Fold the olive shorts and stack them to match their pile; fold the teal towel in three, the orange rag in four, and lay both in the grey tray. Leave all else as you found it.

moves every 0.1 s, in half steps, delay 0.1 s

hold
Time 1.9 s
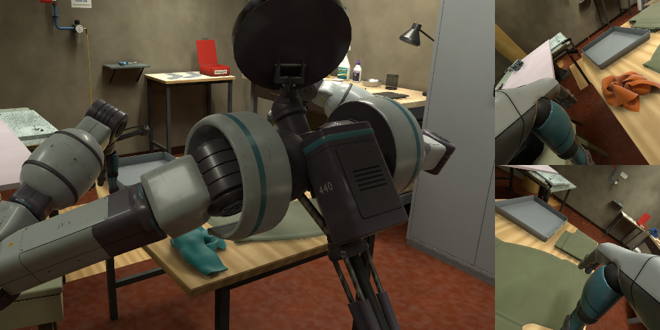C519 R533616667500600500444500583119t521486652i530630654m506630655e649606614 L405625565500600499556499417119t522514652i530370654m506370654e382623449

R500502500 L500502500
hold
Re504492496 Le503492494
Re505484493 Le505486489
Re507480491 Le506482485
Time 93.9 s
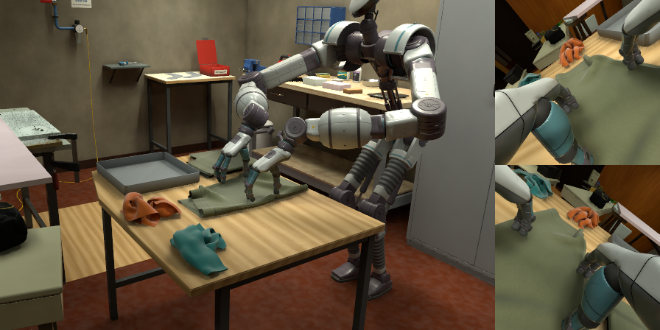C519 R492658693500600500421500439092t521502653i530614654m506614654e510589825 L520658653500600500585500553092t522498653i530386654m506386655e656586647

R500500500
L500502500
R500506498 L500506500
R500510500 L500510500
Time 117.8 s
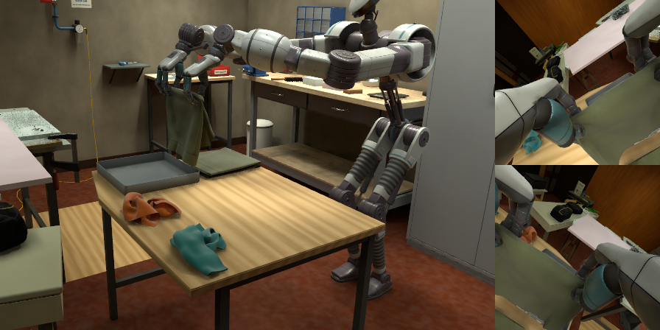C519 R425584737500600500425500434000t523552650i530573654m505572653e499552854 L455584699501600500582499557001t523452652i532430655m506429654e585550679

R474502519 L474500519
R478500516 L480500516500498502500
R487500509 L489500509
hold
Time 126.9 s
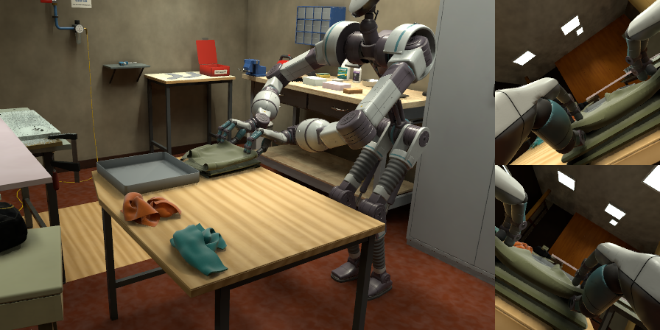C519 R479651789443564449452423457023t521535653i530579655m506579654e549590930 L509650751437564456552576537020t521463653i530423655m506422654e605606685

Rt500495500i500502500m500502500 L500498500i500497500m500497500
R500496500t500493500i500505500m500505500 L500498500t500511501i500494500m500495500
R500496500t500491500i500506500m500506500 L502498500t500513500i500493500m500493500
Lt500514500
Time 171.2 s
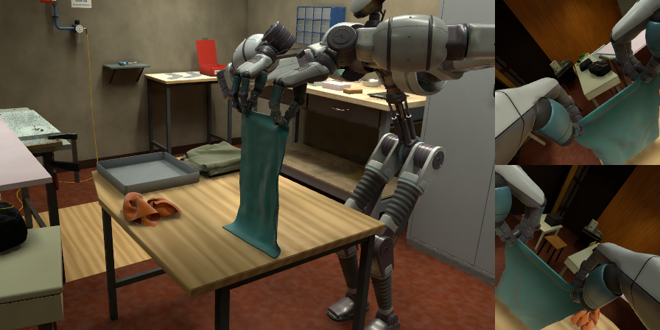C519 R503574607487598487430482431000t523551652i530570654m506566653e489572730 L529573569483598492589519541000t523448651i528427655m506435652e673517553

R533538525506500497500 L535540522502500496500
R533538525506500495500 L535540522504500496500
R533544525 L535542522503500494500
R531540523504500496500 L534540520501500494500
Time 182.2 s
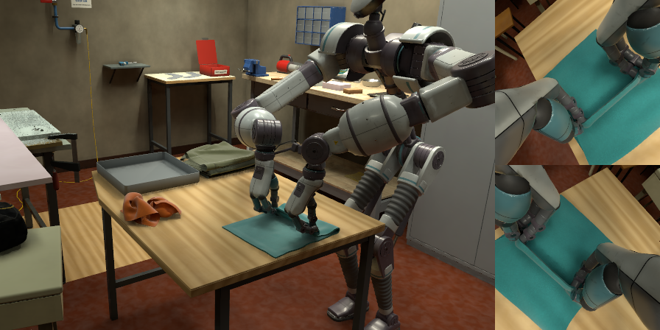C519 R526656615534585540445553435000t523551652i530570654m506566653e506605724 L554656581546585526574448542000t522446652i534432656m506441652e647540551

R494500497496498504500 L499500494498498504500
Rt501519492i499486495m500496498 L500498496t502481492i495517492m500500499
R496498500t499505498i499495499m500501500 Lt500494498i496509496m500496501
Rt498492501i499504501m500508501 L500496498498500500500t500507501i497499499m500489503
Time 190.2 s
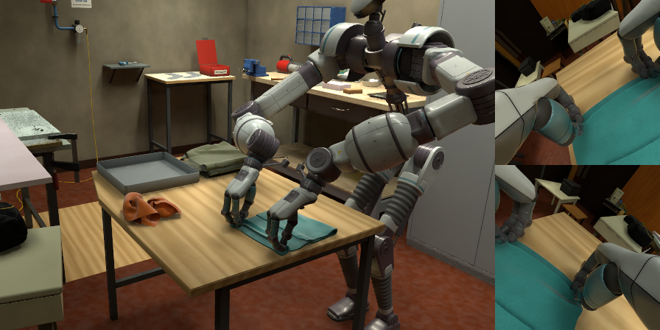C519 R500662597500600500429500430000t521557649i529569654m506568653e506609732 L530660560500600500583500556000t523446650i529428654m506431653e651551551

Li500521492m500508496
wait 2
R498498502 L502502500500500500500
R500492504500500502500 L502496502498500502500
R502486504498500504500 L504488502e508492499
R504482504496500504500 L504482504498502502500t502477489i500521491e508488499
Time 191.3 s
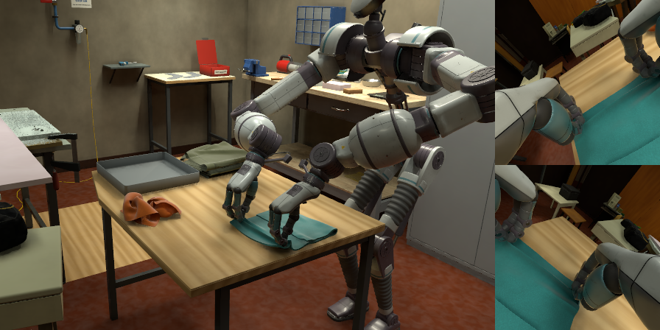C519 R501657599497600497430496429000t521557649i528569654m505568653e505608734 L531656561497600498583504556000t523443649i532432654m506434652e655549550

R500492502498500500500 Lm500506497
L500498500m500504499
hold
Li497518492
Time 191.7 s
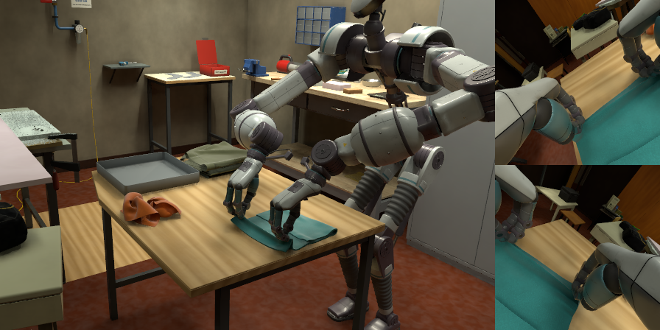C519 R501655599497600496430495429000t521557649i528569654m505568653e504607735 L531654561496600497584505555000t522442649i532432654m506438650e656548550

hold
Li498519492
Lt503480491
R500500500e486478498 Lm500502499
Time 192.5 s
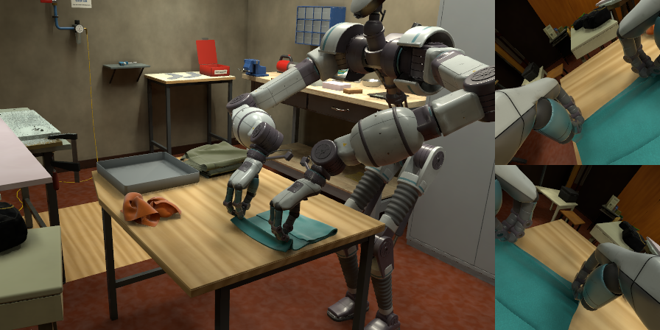C519 R501655599496600496430495429000t521557649i528569654m505568653e499599734 L531654561496600497583505555000t522441650i530431654m506439651e656549550

Re473438489
Re475438489
Re478438486
Re480438484
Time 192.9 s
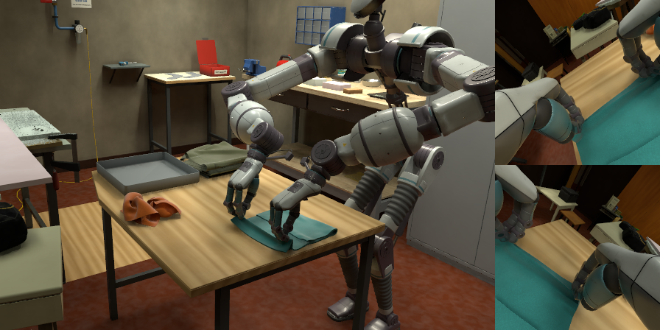C519 R501655599496600496430495429000t521557649i528569654m505568653e494587732 L531654561496600497583505555000t522442650i530431654m507439651e656549550

hold
R500500500e495482494
hold
hold
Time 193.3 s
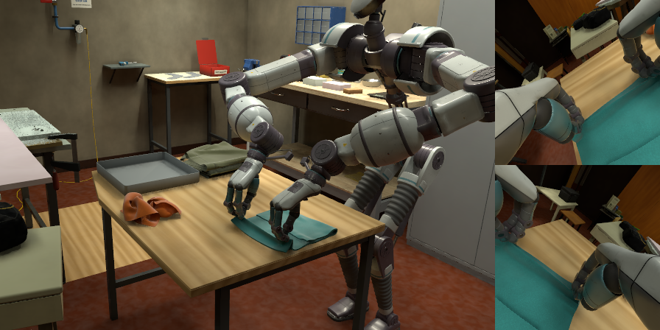C519 R501655599496600496430495429000t521557649i528569654m505568653e491578730 L531654561496600497583505555000t522442650i530431654m507439651e656548550

hold
hold
L500498500502500498500t503484493i499517493m500500499
R500502500 L498496498t501502499i499503497m499490501
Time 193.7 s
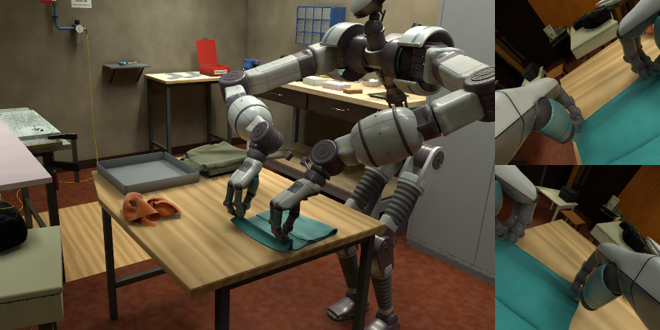C519 R501655599497600496430495429000t521557649i528569654m505568653e491578730 L531654561496600497584505555000t522442650i530431654m507439651e656548550

Lt500522503i500487500m499480503
Lt500524503i500483500m499477503
R500502500 Lt499524503m500484502
R500504500 Li500493501
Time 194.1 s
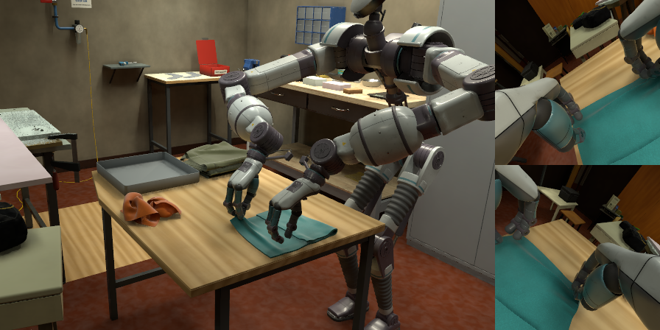C519 R501655599497600496430495429000t521557649i528569654m505568653e491578730 L531654561497600498584504555024t522462653i530417654m505417654e655548550

R498504500
hold
R500502498t505518492 L498502498504498496500
R500504498 L496506496505496493500
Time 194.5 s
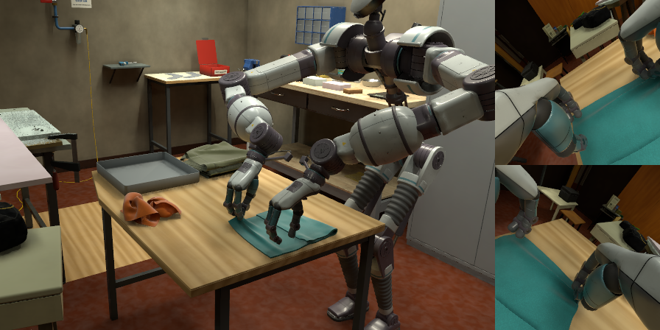C519 R501656599497600496430495429000t520558649i528569654m506564651e491578730 L531654561497600498583504555037t521471653i530413655m506413654e655548550

R500504500i501481492 L494510497
R498504500 L498516500
R500504500 L500518500
Rt504518492 L500520500
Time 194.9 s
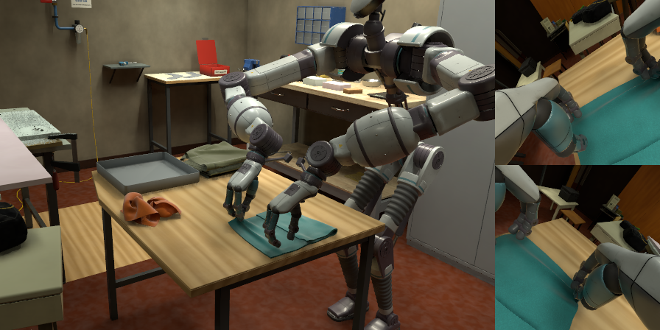C519 R501657598497600496430495429000t521558649i531568654m506564651e491579730 L531656561500600500583500556037t521471653i530413655m506413654e653548550

R500502500 L500520500e490504501
Rm501497499 L502520500
R500502500 L500514500
R500504500 L500510500
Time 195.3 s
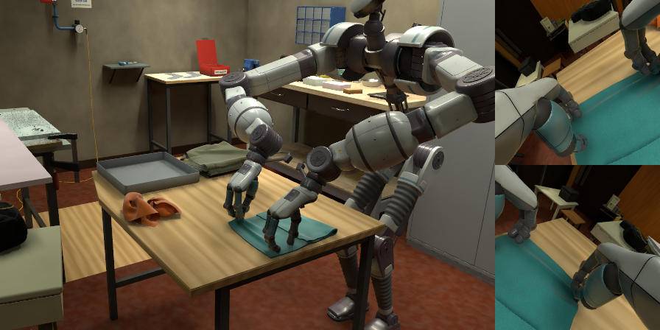C519 R501657598497600496430495429000t521559649i531568654m506564651e491579730 L531660561500600500583500556037t521471653i530413655m506413654e651549551

Ri498481492 L500504500
hold
hold
R500498498t503513494i497485494m499500500 L500502500t501503500i499496499m500497500
R500498498502500500500t501491501i499502499m499514503 L500498500t501508500i499492499m500492500
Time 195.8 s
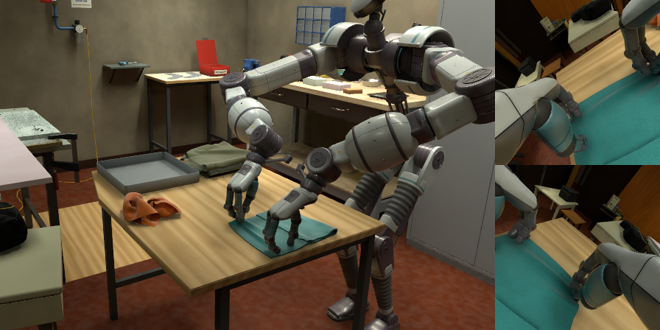C519 R501657598497600496430495429000t522559649i532568654m507564651e492579730 L530660561499600500583501556037t521471653i530413655m506413654e651550551

R498498498t500470504i499524501m499530503 L500496500t501513500i499487499m500487500
R498498498502502498500t500462504i501530501m500534502 L500494500t501516500i500488500m500484500
R498496498t499467503i499526501 L500492500t500514500i501494501m500491500
R498496498502500498500 L498490500t500503500m500498500
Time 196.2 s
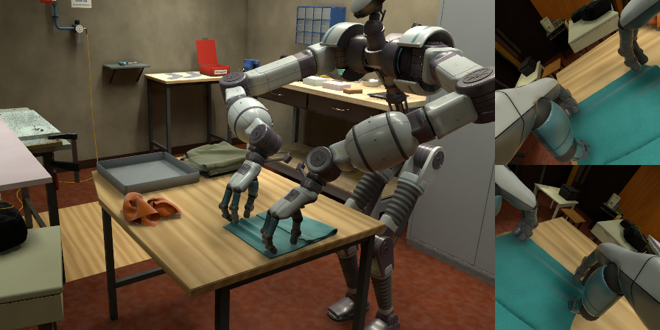C519 R500657598498600497429496429047t522527653i532593655m506595654e492579729 L531660561500600500583500556066t522486653i529399654m506398654e651550551

R498498498502500498500m500502500 L498490500t499497500i500501500m500503500
R498498498502502498500 L500492498i500501500
R496498496504502498500 L500494498
R496498496 L498496498t500499500
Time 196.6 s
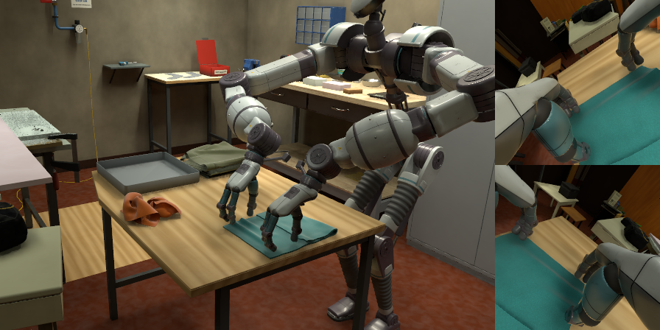C519 R500657598499600499429498430064t521515654i530600655m506600654e492578728 L530658560500600500583500556065t521485653i530400655m506399654e652549551

R496500496
R496502498 L498500498
R494500497 L498498498
R493500495 L496498498
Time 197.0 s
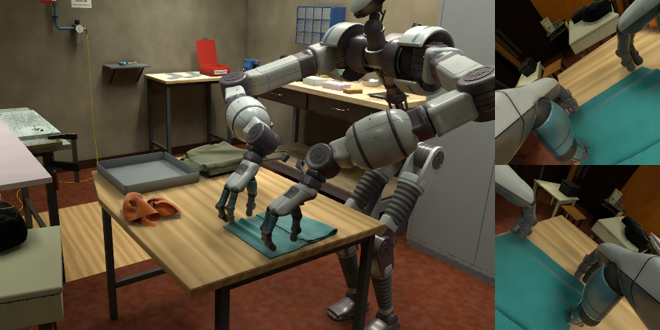C519 R499656597499600500429499430064t521515654i530600655m506600654e492578727 L530657560500600500583500556065t521485653i530400655m506399654e652549551

R493502495 L496500496
R495502494500500498500 L496502496
R495502494 L496500496
R493502495500500500500 L494500497
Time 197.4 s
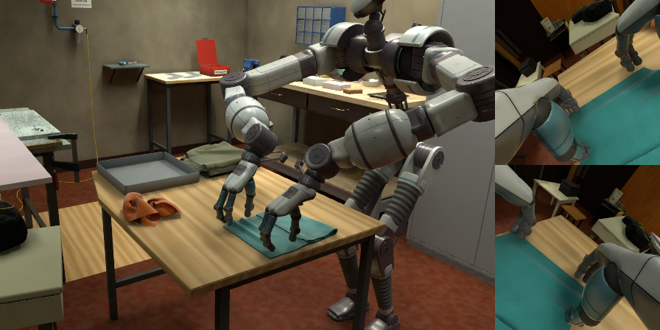C519 R498657596500600500429500430064t521515654i530600655m506600654e492578726 L529657560500600500583500556065t521485653i530400655m506399654e651549551

R494504497 L494500497
R495502494 L496500496
R495502494 L496500496
R496502496 L496500496
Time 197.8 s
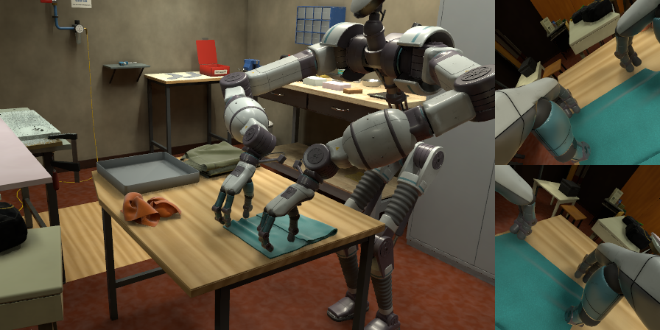C519 R497657595500600500429500430064t521515654i530600655m506600654e492578726 L528657559500600500583500556065t521485653i530400655m506399654e650549551

R498502498
hold
hold
hold
R507500505500502500500e498494498
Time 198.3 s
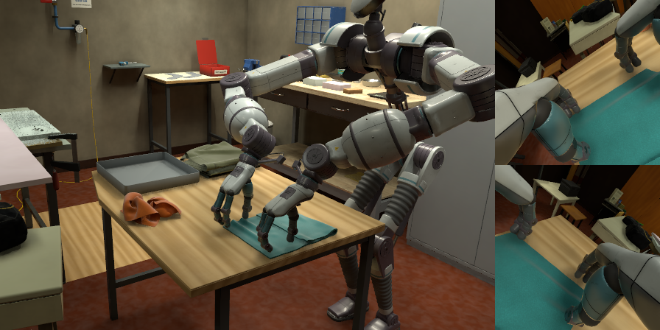C519 R496658595500600500429500430064t521515654i530600655m506600654e492579725 L527657559500600500583500556065t521485653i530400655m506399654e650549551

R513502509500506500500 L498502498500502500500
R515504508500508500500 L496504498500504500500
R517506508500508500500 L496506500500504500500
R511510505500506500500 L498508500500504500500
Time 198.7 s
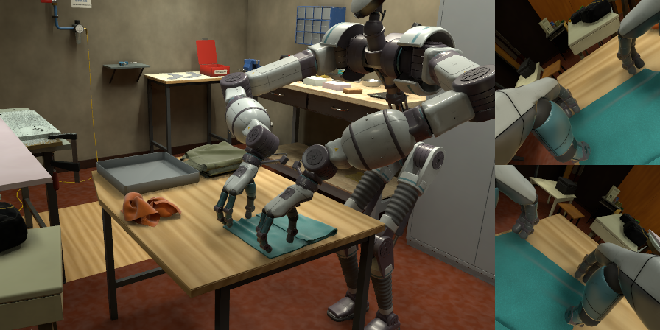C519 R499658596500600500426500433064t521515654i530600655m506600654e492579725 L527658558500600500584500555065t521485653i530400655m506399654e649549551

R504514502500504500500 L500512498
R500518500 L500514498e492500501
R500518500t500503499i500498499m500499500 L500514500t500498500i500502500m500502500
R502512502t501504499 L500508502t500497500m500501500
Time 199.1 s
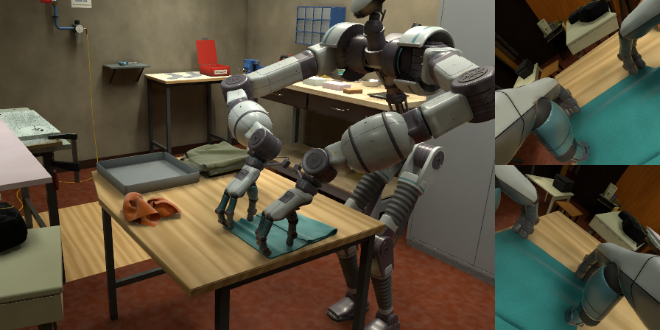C519 R500661597500600500424500435064t521515654i530600655m506600654e493581725 L527660558500600500584500554065t521485653i530400655m506400654e648549551

R502506504t501511499i499494500m500497500 L504506504t501487499i500508499m500504499
R505506506t502521497i499487499m500494499 L506506503t502475497i500515498m500508499
Rt502531494i499480497m500489498 L506504503t503468493i500520496m500512498
R502506504t502528493i500481496m500488498 L504504504t502473493i500518496m500512498
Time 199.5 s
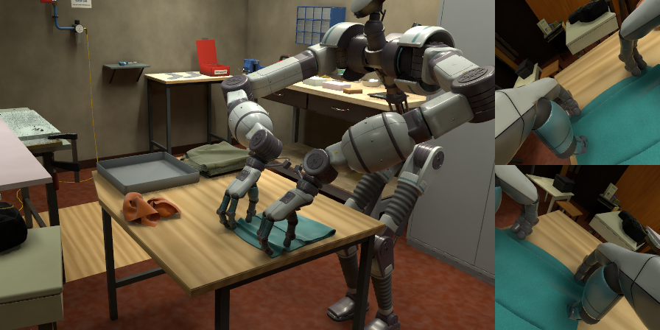C519 R500662597500600500424499435041t522531652i529590654m506596653e494582725 L528661559500600500584500554038t522467652i530412653m506406653e649550551

R504504504t501518495i500486497m500489499 L504502502t501486496i500512498m500510499
R505502506t500505500i500494500m500492500 L504500502t499499501i500504500
R505500506t499497502i500499501m500496501 L504500502t499506504i500500502m500503502
R504502504t499495503i500500501 L504502504t499508504i500498502
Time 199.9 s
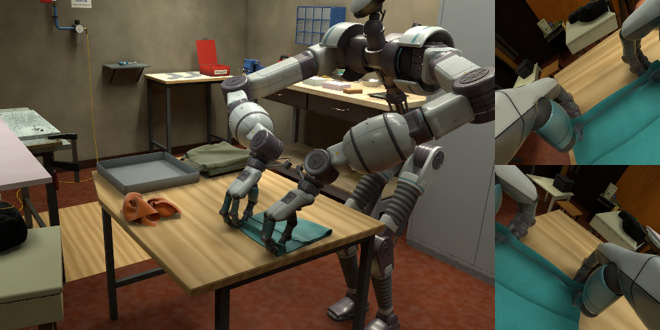C519 R501662598500600499424499435010t523549648i529577652m506582652e493582726 L528661559500600500584500554009t523451648i530424651m506418652e650550551

R504502504t499495503m500499501 L504502504m500501501
R504502504t499494502i500501501m500500501 L506502503t499506502i500497501m500500501
R504504504t499489503i500504502m500502502 L506502503t499507502i500497501m500500501
R504504504m500500501 L504502504t499508502i500496501
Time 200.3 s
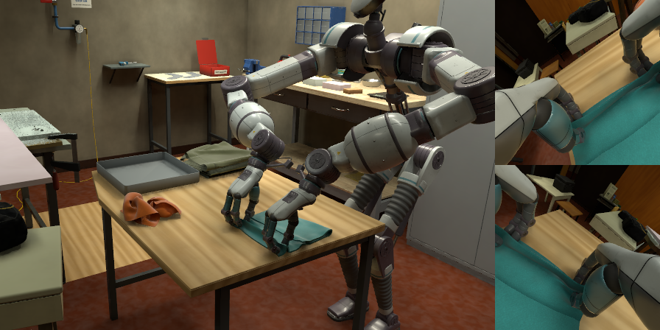C519 R502662599500600499424499435017t522543651i529578653m506582653e493582727 L529661560499600500584501554018t522458651i530422653m506418654e651550551

R505504506t499495502 L504504504t499504501i500498501
Ri500499500m500496500 L504504504i500498501
R502506504t501508498i500494498m500498499e498496498 L504504504t501493498i500504499m500503499
R505506506t502519494i500487496m500494498 L506504503t502482495i500512497m500506498
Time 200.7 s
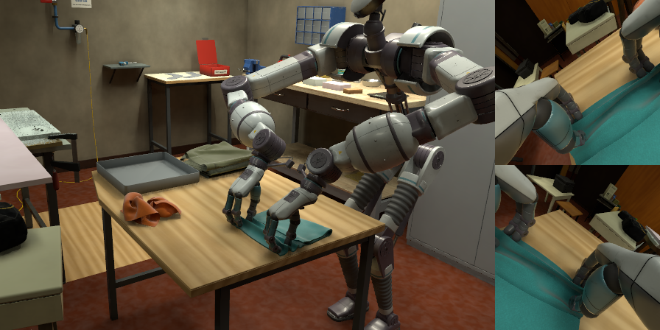C519 R503661599500600499424499435023t521537653i529580654m506581654e493582727 L530660561499600500584501554023t521462652i530419655m506418654e651550551

R505506506t503529490i500482494m500492497 Lt503473491i500518494m500509497
R504504504t503524491i500485495 L504504502t502478492i499514495m500508497
R502502504m500494498 L504502504t502482493i499513495m500506498
R502502504t502520492i500485495 L504502504m500505499
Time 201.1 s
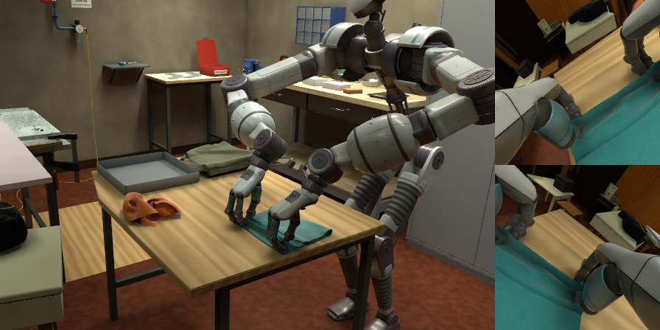C519 R504662600500600500424499435005t522549650i530574653m506576652e493582727 L531661561499600500584501554002t523449649i530426652m506427651e652550551

R503504506t502520492i499484495m501494499 L506502501t502482493i500515495
R505504506t502521491m501494498 L506502501m500505499
Rt502522491i499483494m500493498 L504502502t502481492i500517494
R502504504 L502502502t502481492i499517494m501505498
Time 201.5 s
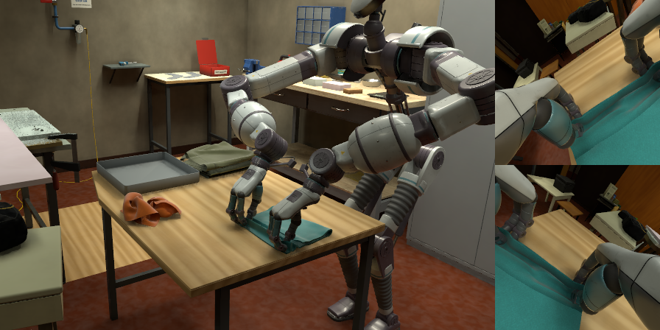C519 R505662601500600499424499435005t522549651i529573653m506575653e493582728 L532661562499600500584501554000t523448650i530426653m506428652e653551551

Rt503523491i500482494m500493498 Lt502480492m501505498
Li499517494
Rt503524490m501493497 Li500518494m500505498
Ri499481493m501492497 Lt502480491m500506498
Li500519493
Rt503525490 Lt502479491m500506498
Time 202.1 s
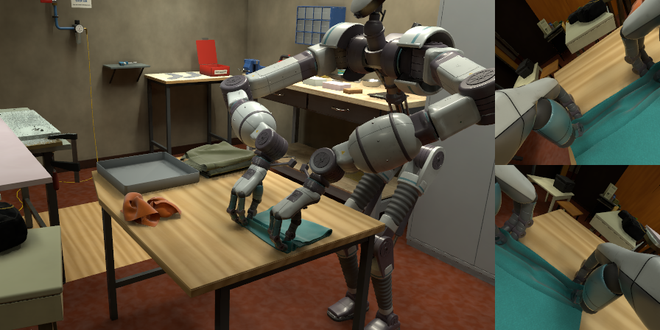C519 R505662601500600499424499435004t522549651i529573654m506573653e493582728 L533661562499600500584501554000t523448650i531426654m506429652e654551551

hold
Rm500492497
Ri500480493 Lm500506497
R498504500t503526489 L500502500
R500498502i500480492m500491497 L502496502
R502492504498498502500 L506490503498500502500i498519493
R505484506496498504500i500480492 L507484505496500504500
R505480506497498506500t503527488m501491496 L509480509496500504500t502478491e518490498
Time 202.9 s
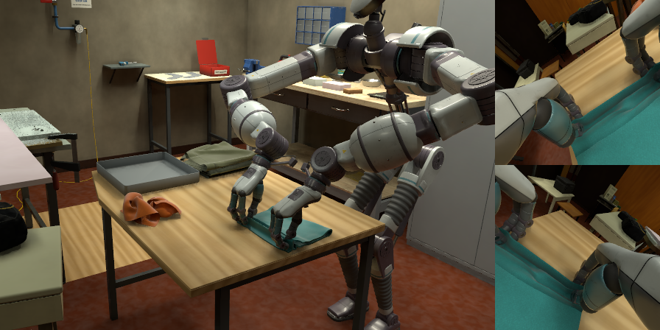C519 R505660602499600498425498434004t522548652i529572654m505573654e493582729 L533659563498600499584502554000t523448650i530427654m506429652e655550550

R505478506497496506500 L511480509497500506500m501506498
R507480507496496504500e493488511 L513482511497500506500
R507482507494496505500e493488513 L513486511495500507500t503478490i499520492m501507497
R509484507493496507500 L513486513495500509500t503477490
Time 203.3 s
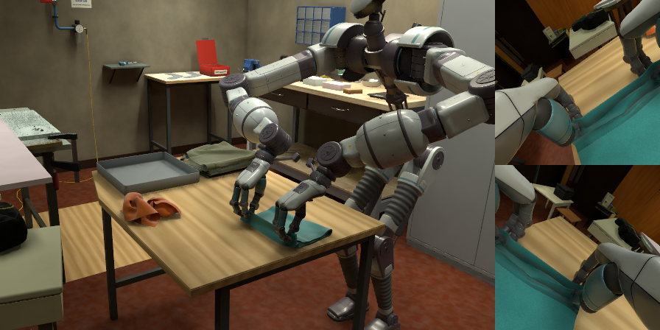C519 R507656603495600495426493433004t523548652i530572654m506573654e491581731 L535655565494600496584507554000t522447651i530426654m506430653e659550550

R509486509493496509500 L515488512493500509500
R509486509493496509500 L515486512493500509500
R509488509493498507500 L513488513495500509500
R509492509493498507500 L513490509495500509500
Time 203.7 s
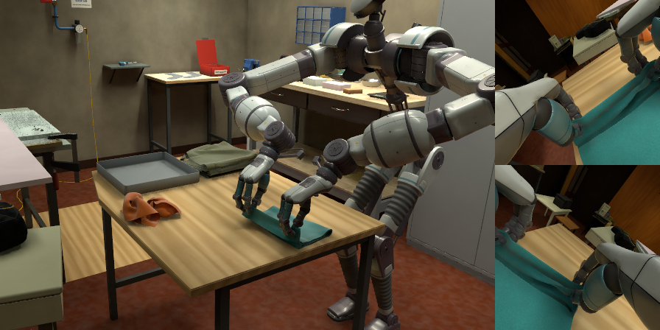C519 R508652604489599490429485431004t523549652i530573655m506573654e491580734 L538652567487599491583515553000t522447651i529426654m506430653e665551551

R507494509493498507500 L511494509495500509500
R507496507493496507500 L511496509495500509500
R507496505495498507500 L511496509497500506500
R505498506496498504500 L509496507496500504500
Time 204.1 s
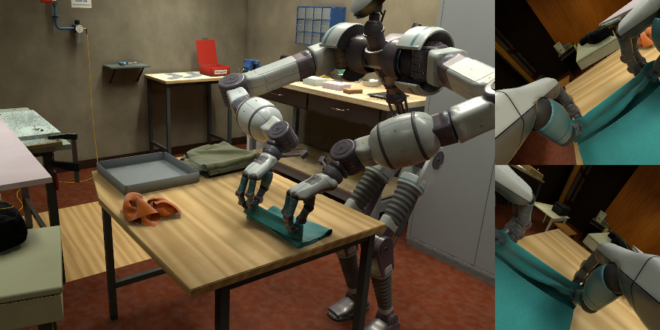C519 R510651606485598484431478431003t523549652i530573655m506573654e490581737 L540650569481597488582522552000t522447651i529426654m506430653e670553551

R502500504t502527489
L502502502
hold
Ri499478491
R500500502498500502500 L502500500500500502500
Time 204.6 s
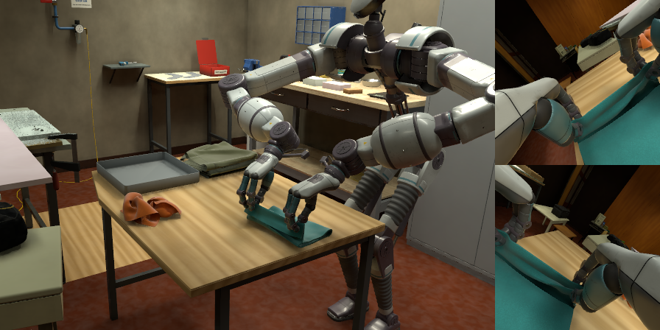C519 R510651606483597483432476431003t523549652i530573655m506573654e490582738 L541650570480597487582524552000t522447651i529426654m506430653e671554551

R504500504t502527488 L504500504498500504500
R509502509496498504500e501502506 L509502507496500504500
R511502511493498507500e499504512 L513504509495500507500
R511504513491498507500 L513506511495500509500
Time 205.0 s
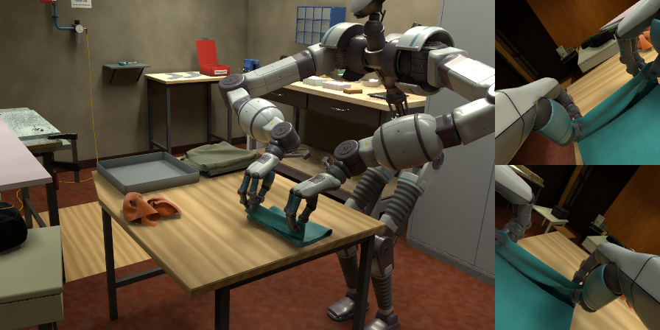C519 R511651607482597482433474431003t523549652i531573655m506573654e490582739 L542650570478596486581526552000t522447651i529426654m506430653e672555551

R516506514493498507500 L515508512495500511500
R518506516491498509500 L516506514493500511500e514510502
R518508516491496511500 L520510514493500511500i500521492
R518510518491496509500 L518510516493500511500
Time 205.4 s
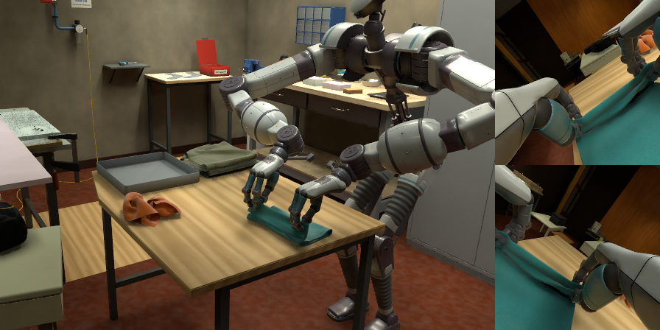C519 R514652609477594475435466432003t523550652i531573655m506573654e491585742 L545651573471594482579534551000t522447651i529426654m506430653e676557552

R516512518489498509500 L520514516493500511500
R518514518489498509500e508520517 L518514514491500511500
R518516516491498509500 L517514512493500511500
R516514514493498507500 L515514512495500509500
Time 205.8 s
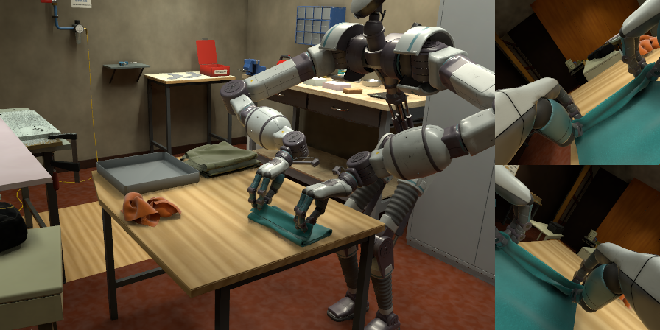C519 R518654613471590468439457433003t524550652i531573655m506573654e492590746 L548653575464590477576543548000t522447651i529426654m506430653e679561553

R514514515493498507500 L513514513495500509500
R511512513 L509510511495500507500
R507508507496500502500 L507508507
hold
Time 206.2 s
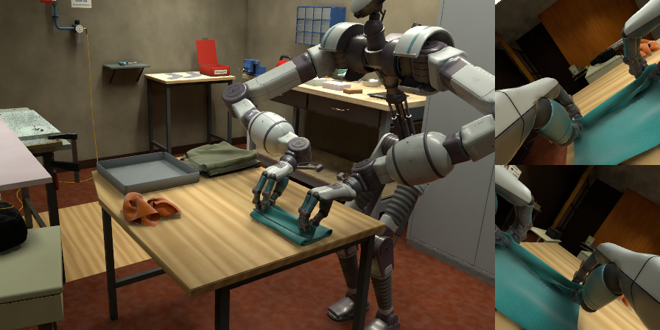C519 R520656616467587464442451435003t524550652i531574655m506573654e494594749 L551656578458587473573550547000t522447651i529426654m506430653e680564554

hold
hold
R496500498 L502500502
R493498495502502500500 L504500502
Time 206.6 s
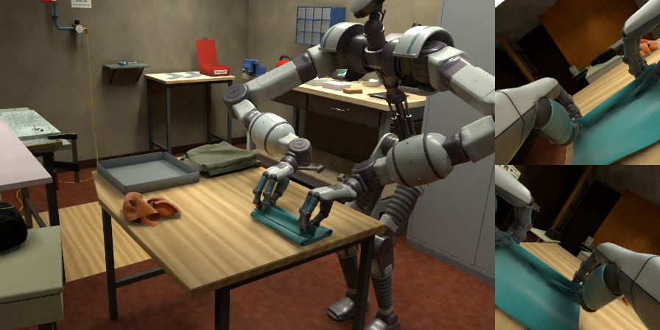C519 R521657616467587463442450435003t524550652i531574655m506573654e494594749 L551656578458587473573550546000t522447651i529426654m506430653e680565554

R491496491502502498500 L506500503
R489494489504502498500e495488487 L507502505
R487496489504502498500e495486487 L507502505
R489494489504504498500 L507502505
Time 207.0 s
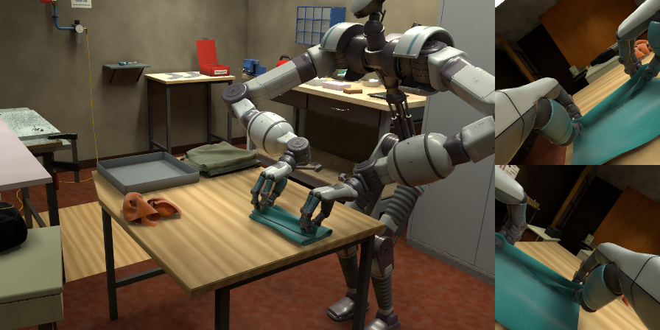C519 R519656614468588465441453435003t524550652i531574655m506573654e494593748 L552656579458587473573550546000t522447651i529426654m506430653e680565554

R489496491 L504500504
R491496493502502498500 L504500504
hold
L502500500m500508497
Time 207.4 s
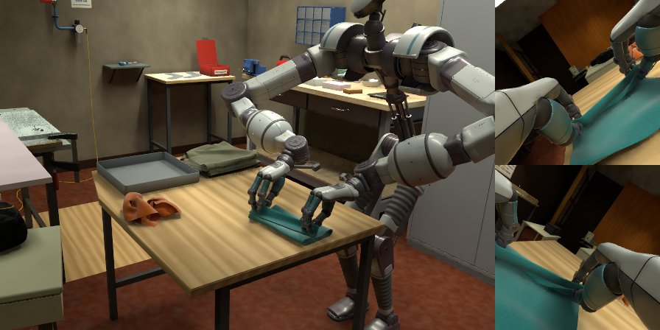C519 R517655612469589467438455435003t524550652i531574655m506573654e494592746 L553656580458587473573550547000t522447651i529426654m506430653e681565554

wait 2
Rt501523490i498480492m500492496 Lt502481492i500519493m500506497
Rt499507497i498492496m500499498 Lt501496498i501508497m500498499
Rt498490501i498505499m500507500 Lt500514502i501496500m500490501
Rt498483501i499509499m500509500 Lt499520502i500491500m500488501
Rt499482501i500510500m500509500 Lt499521502i500490500m500489501
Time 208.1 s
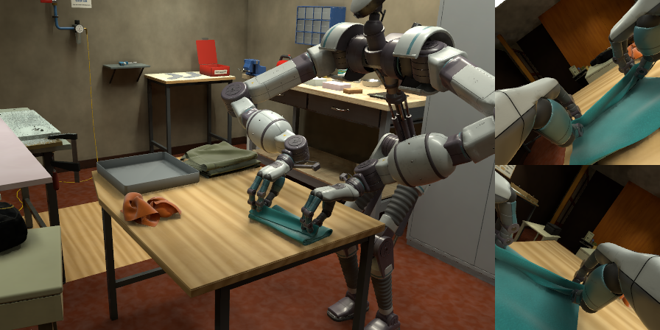C519 R517655612469589467438455435008t523548652i530575654m506576654e493592746 L553656580458587473573550547004t523450651i530425654m506426653e681565554

R500500500t499489501m500504500 Lt499511501i500494500m500495500
Rt500497500i500502500 Li500499500m500499500
Rt500501500i500499500
R502500500502500498500t500498500i500503500m500503500 L500500500502500498500t500506500i500497500m500497500
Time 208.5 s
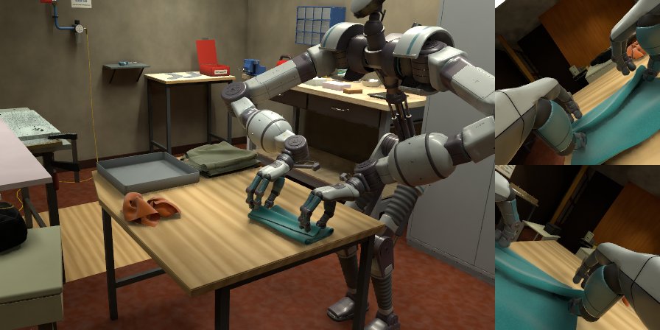C519 R516655612469589467438455435033t521531653i530584654m506584654e493592746 L553656580458587473573550547031t521467653i530416654m506416654e681565554

R504498502506500495500t500496500i500504500m500505500 L502498502504500496500t500508500i500495500m500495500
R504494504507500493500m500504500 L504494504507500491500t500508500
R505494506507500493500 L507494505507500489500t500507501
R505494508507502493500 L507494505507500489500e498482496
